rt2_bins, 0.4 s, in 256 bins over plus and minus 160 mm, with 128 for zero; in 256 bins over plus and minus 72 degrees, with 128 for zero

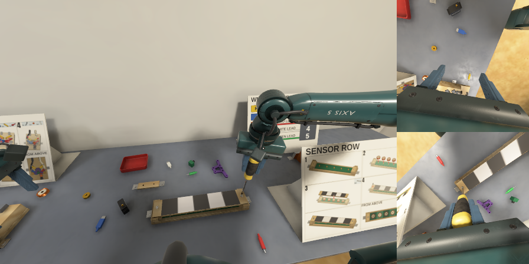R 369 -212 192, 2 -1 -100, 38 92 0, 29. L 329 386 212, 0 0 -100, -100 0 0, 80. Base. Head -8 34. Camera 117 -12 518, 82 -11 -56, -14 -99 0

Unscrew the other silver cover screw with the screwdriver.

0 128 128 128 128 128 43 255 128 128 128 128 128 128 69 128 128 128 128 128
